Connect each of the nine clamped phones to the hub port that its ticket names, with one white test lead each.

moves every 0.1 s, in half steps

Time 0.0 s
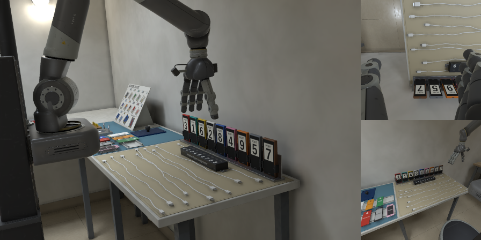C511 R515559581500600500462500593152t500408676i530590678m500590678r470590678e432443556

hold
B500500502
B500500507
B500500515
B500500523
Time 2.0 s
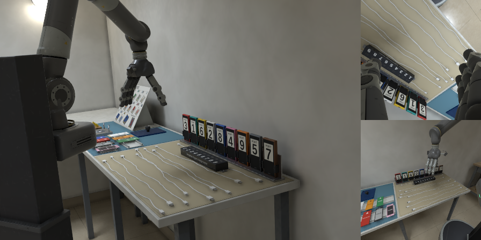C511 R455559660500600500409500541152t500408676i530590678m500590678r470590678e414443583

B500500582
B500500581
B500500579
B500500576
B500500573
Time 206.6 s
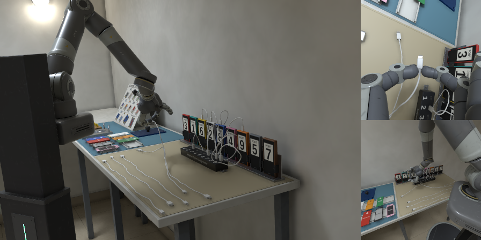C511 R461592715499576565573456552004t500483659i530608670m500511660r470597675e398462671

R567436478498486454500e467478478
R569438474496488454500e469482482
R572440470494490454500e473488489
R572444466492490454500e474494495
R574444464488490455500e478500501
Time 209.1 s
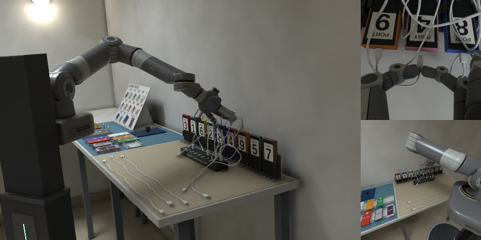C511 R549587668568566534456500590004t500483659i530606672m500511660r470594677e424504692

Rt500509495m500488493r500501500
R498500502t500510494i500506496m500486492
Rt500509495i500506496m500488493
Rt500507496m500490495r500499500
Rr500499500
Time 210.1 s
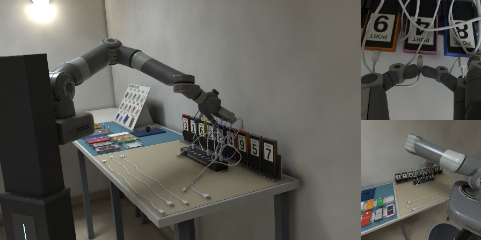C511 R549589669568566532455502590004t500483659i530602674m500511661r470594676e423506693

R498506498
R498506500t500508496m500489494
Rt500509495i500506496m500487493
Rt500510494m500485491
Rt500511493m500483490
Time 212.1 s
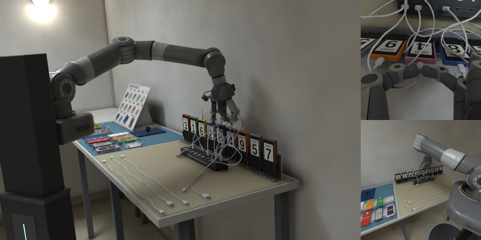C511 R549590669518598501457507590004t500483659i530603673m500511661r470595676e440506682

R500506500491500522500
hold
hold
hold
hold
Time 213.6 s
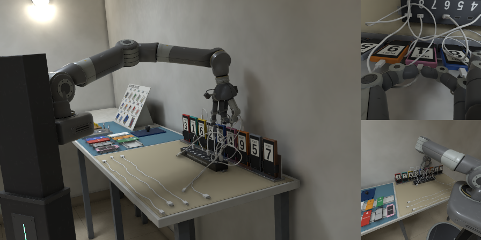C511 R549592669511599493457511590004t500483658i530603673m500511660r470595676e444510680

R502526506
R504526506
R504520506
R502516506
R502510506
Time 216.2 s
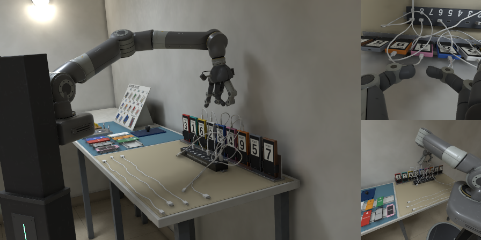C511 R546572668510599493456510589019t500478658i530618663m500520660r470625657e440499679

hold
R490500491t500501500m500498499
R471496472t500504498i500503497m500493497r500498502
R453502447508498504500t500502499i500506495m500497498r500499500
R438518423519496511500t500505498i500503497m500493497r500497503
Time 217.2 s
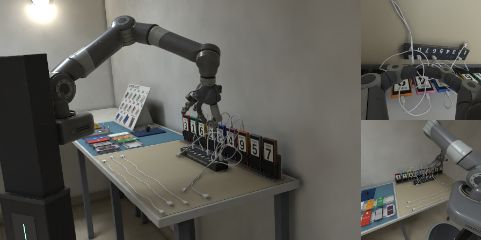C511 R521586634493595529445472579014t500480658i530624657m500517660r470624657e445486665

R445560401518474503500e553516451
R447562407508468498500e544530470
R447564411496462496500e534544492
R450562415488460493500e523554513
R456560424482460491500
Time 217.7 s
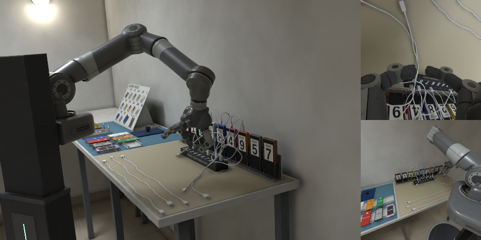C511 R506603609486595527422473556014t500480658i530624657m500518660r470624657e456495659

R460560432476460491500
R461560436474462493500
R467562440478468495500
R471564444484480495500e507570522
R478558457490490497500
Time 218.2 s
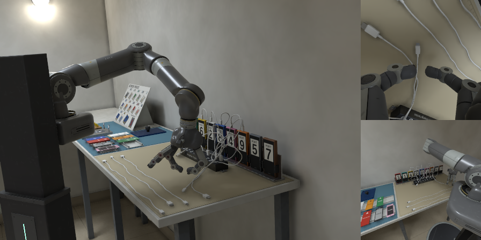C511 R496620592487599507408485535014t500480658i530624657m500518660r470624657e458513667

R487544475
R495528490
hold
R500502500
hold
hold
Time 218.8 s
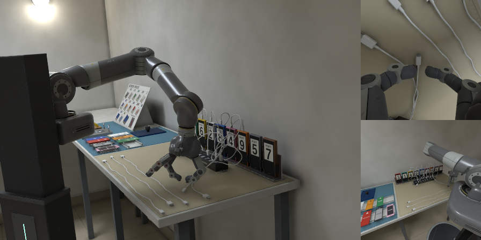C511 R495625590487599505407486535014t500480658i530624657m500518660r470624657e460518666

R500506500
R500516500500498500500
R500530500500496500500
R500538500500496500500
R500532500
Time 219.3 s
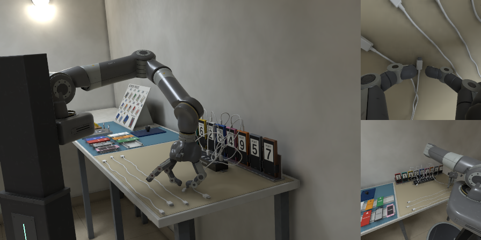C511 R495631590487599505407486533014t500480658i530624657m500518660r470624657e461522666

R500518500500498498500
R498510498
R498506500
R500502500
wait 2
Rt500505500m500495500
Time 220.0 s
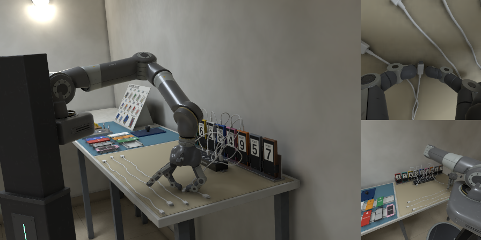C511 R495634590488599505406487532014t500480658i530624657m500518660r470624657e461523665

hold
Rt500505500m500495500
Rt500504500m500495500
Rt500500499m500498499
Rt500502498i500498502m500494497r500496503
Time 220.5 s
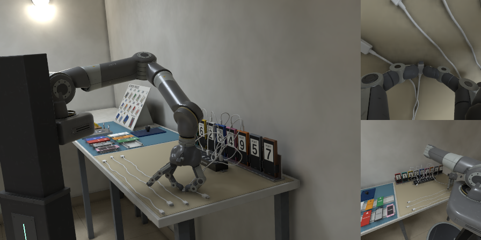C511 R495634590488599505406487532006t500484658i530624657m500513661r470624657e461523665

R500498500t500503498i500497503r500493506
R500492500i500496504
R502484500i500495504m500495498r500494505
R504472500t500504498i500493506m500494497r500494505
R510462501498496502500i500492506m500493497r500494504e494484504
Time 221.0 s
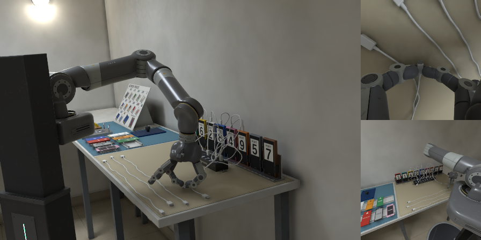C511 R496629590487599505406487532005t500484658i530617663m500512660r470615665e461521666

R522454501500490502500t500505497i500492505m500492496r500495504e494486506
R534458502500482500500i500492505r500496503e498488500
R544468500500472500500t500506497i500493505m500491495r500495503
R550486501500464500500m500490495r500497501
R552504501500462500500t500507496i500494504m500489494r500497502
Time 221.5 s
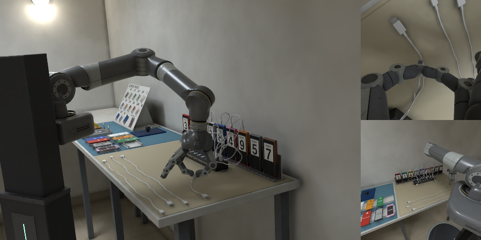C511 R507622590486599501401486507005t500484658i530607670m500512660r470608669e461519665

R546524502500468500500t500508496i500494503m500488494r500495503
R538538502500478500500m500488493r500493504
R526544501500488498500t500509495i500495503m500487493r500495503
R514540499i500495503m500486492r500495503
R506532500i500494503r500495502
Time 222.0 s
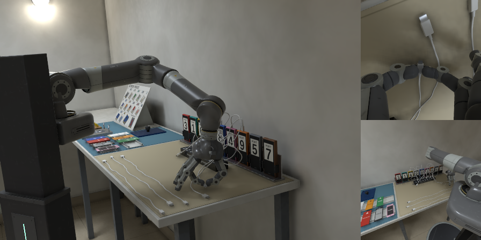C511 R514632590486599499401486493004t500484658i530599675m500512660r470601674e465527661

R504520502
R500510500
R498504500500500500500i500498500r500497501
hold
hold
Rt500507496m500489494
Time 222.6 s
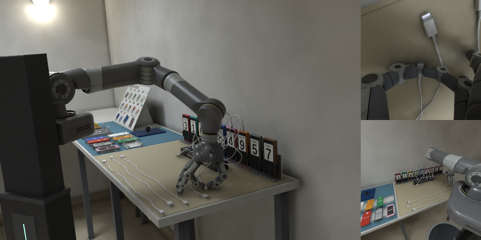C511 R515634590486599499401486493004t500484658i530594676m500512660r470595676e465528661

Rt500502499m500496498r500501500
Rt500499500m500501500
Rt500498500m500502500
Rt500496500m500504500
Rt500495500m500505500
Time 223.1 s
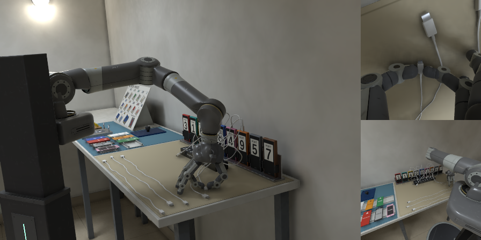C511 R515634590486599499401486493009t500482658i530594676m500514660r470596676e465529661

Rt500495500i500513494m500506500r500514492
Ri500522488r500518489
Ri500519489r500522486
Ri500515489r500516489
Ri500511491r500510492
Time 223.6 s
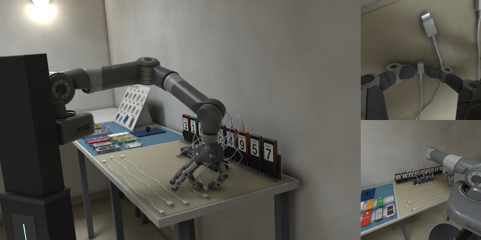C511 R515634590486599499401486493018t500478658i530617663m500519660r470621660e465529661

R500496500r500505496
R500490500r500503497
R500480500i500503498e496496506
R500474498
R500474492500496500500r500503497
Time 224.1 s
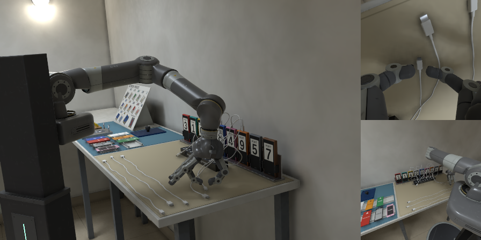C511 R515629590486599499401486493018t500478658i530625657m500519660r470621660e464527662

R499476484500492500500
R499480476500484500500
R500484470500474500500
R498486460500464500500
R496488454500460500500r500504496
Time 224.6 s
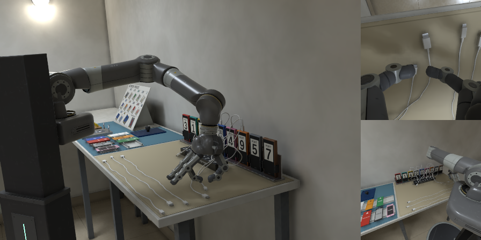C511 R514624581487599496406486469018t500478658i530625657m500519660r470622659e466526660

R498492456500462500500
R498498462500468500500
R498506466500480500500
R498512470
R499508484498498500500
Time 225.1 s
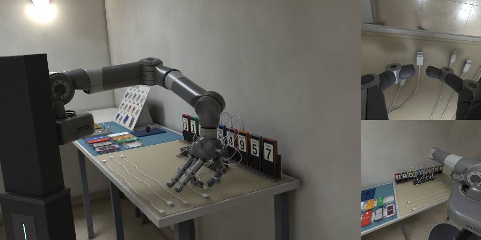C511 R514625572488599494414486451018t500478658i530625657m500519660r470622660e469529655

R500502496
hold
hold
R498506500
R498516500
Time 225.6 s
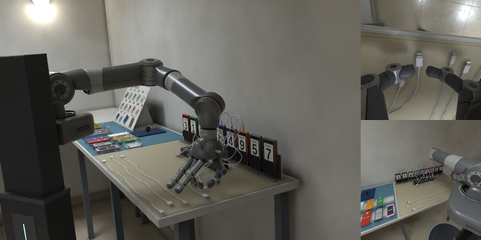C511 R514626572488599493414486451018t500478658i530625657m500519660r470622660e469530655

R496530502500496500500e500524502
R496538502500494500500
R496532502
R498518500500498500500
R498510498
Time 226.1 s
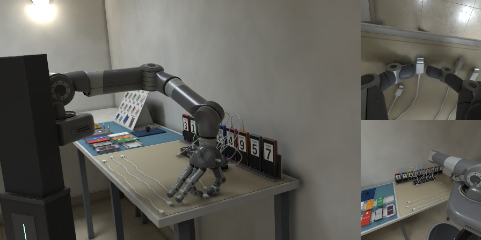C511 R513634572488599493416486448018t500478658i530625657m500519660r470622660e469535655

R500506500
hold
hold
Rt500504500m500495500r500503497
Rt500505500
Rm500495500
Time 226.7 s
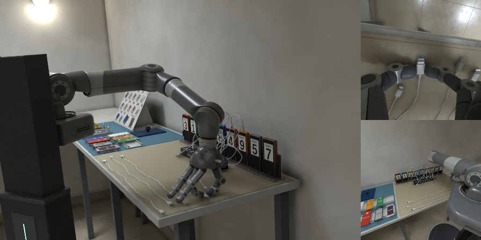C511 R513634572488599493416486448012t500481658i530625657m500516661r470621660e469535655

Rt500504500m500494500
Rt500501499i500498501m500495497r500503498
Rt500501498i500495505r500500499
Ri500494505r500499501
R500496500t500504498i500494505m500495498r500495504
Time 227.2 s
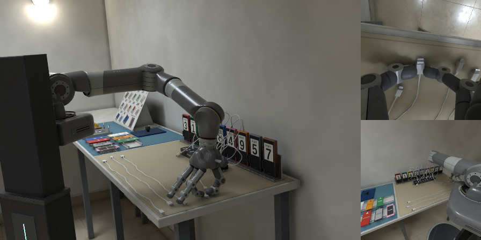C511 R513634572488599493416486448009t500481657i530620661m500514659r470621660e469535655

R500488500i500495504r500493505
R500476500i500494504m500495499r500496503
R500464500i500494504m500493497r500495504
R500450500t500504498i500494504r500494504
R502438502t500505498i500495504m500491496e494466508
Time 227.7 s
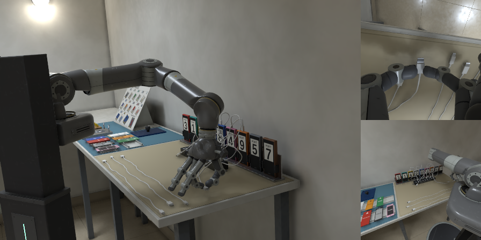C511 R513624572488599493416486448009t500482658i530611667m500514660r470612667e468530656

R506422506t500506497i500494504m500491495r500495503e494460506
R509412511i500494503m500490495r500495503e492448504
R515410513t500507496i500496502m500489494r500494504e490448503
R523412517t500508496i500496502m500488494r500493504e490452501
R535422524i500496503r500494503e492458498
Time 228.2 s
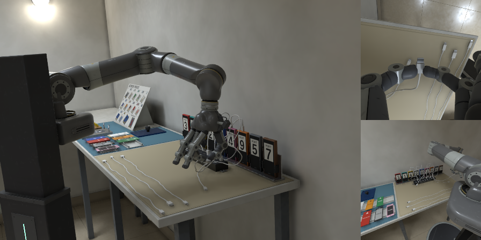C511 R517601576488599492416486448008t500482658i530604671m500514661r470603672e465517658

R549430529t500509496i500494503m500487493r500495502
R562446535t500509495i500494503m500486492r500495502
R572462538i500495502r500496502
R580480538502502500500i500496502r500496502
R582494538502506500500
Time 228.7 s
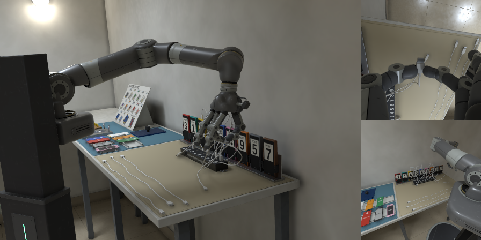C511 R537589586487599493415485449008t500482658i530597675m500514661r470597675e467510652

R578514534500518498500
R571534530500528498500
R551552523502534498500
R529564512502536498500
R506570500500536498500
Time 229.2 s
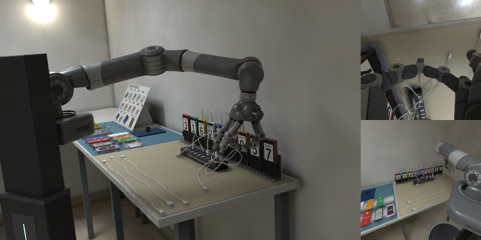C511 R551602591486599496404485475008t500482658i530595676m500514661r470596676e474517640

R490570491500536498500
R475564483500538498500e502530508
R465558474500538498500e499526512
R456550470500536498500
R452542465500536498500
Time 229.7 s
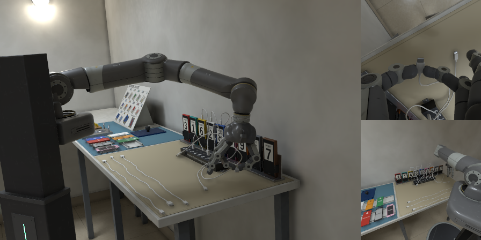C511 R542618585487599502401487510008t500482658i530595676m500514661r470596676e474525641

R446542459500534500500
R442542457500530502500
R448542459500520500500
R458538468500510500500
R469534476
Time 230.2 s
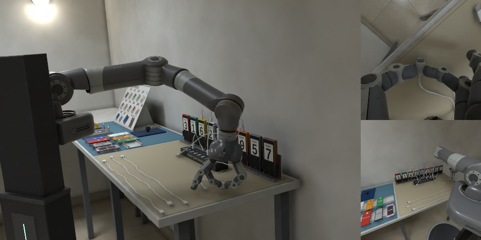C511 R528629575487599505406486530008t500482658i530595676m500514661r470596676e474528642

R481530485
R488524493
R496516498
R498508500500502500500
R500502500
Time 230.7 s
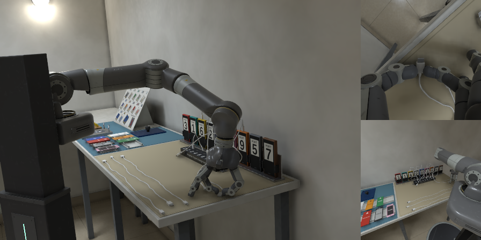C511 R526634574487599505406486530008t500482658i530595676m500514661r470596676e475531641

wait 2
Rt500507496i500499500m500489494
Rt500502499i500499500m500496498
Rt500499500i500501500m500501500
Rt500497500i500501500m500502500
Rt500496500m500504500
Rt500495500m500505500
Rt500495500i500514492m500508500r500514493
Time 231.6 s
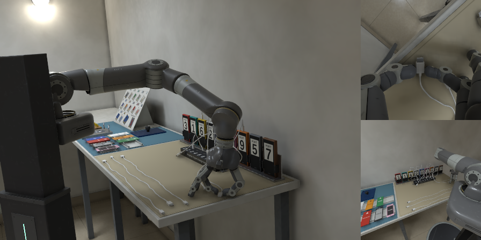C511 R526634574487599505406486531014t500480658i530596676m500517661r470596676e475531641

Ri500517491m500506500r500520488
Ri500517490r500520488
Ri500516489m500501499r500515489
Ri500512491r500511492
R500496500i500509492r500507494
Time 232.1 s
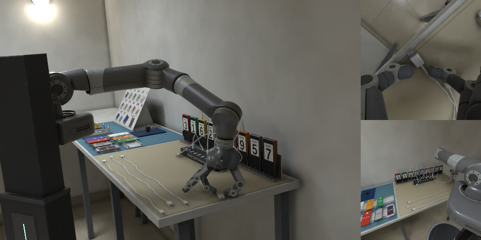C511 R526634574487599505406486531024t500476658i530618663m500523660r470619662e475531641

R500490500
R500480500i500504496
R500472500i500505496r500501499e496488508
R500464502e496484508
R498458504e493476510
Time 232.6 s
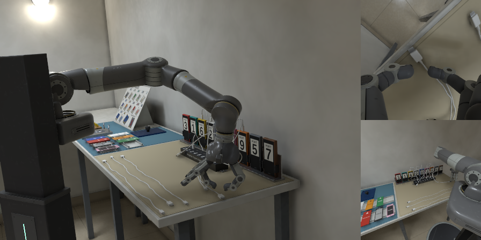C511 R526628574487599505406486531024t500475658i530623658m500523660r470624657e474528642

R495442516500498500500e489466519
R494426532498494500500
R489410555496484500500
R486404577494472498500
R483408595492464496500
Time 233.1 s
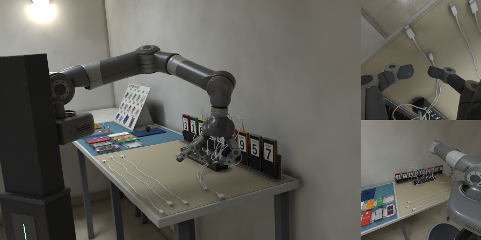C511 R524607586489599500402489519024t500475658i530625657m500523660r470624657e466515655

R480418605490460495500
R478428613490460497500e415474596
R478436617492460498500e411482587
R478446621492460498500
R475454625490460497500
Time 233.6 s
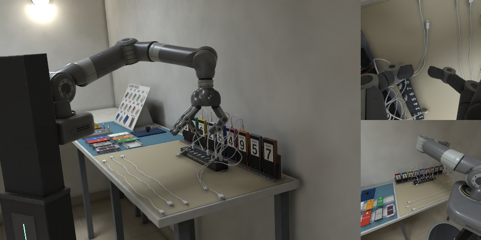C511 R519587617496599489402494482024t500475658i530625657m500523660r470624657e442507681

R475462627490460495500
R475468629492460496500
R475478629492460498500e403508549
R475486629492460498500e408518543
R475500631492460496500
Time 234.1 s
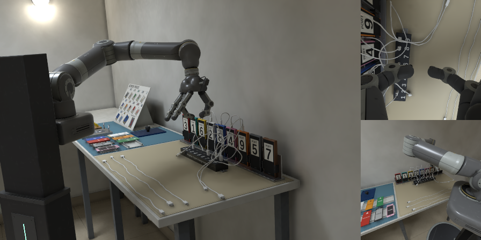C511 R513579652506598480416494446024t500475658i530625657m500523660r470624657e414508697

R475512631492462496500
R477532627494470498500
R480552617496480498500
R483578597e469550516
R486598577e485558513
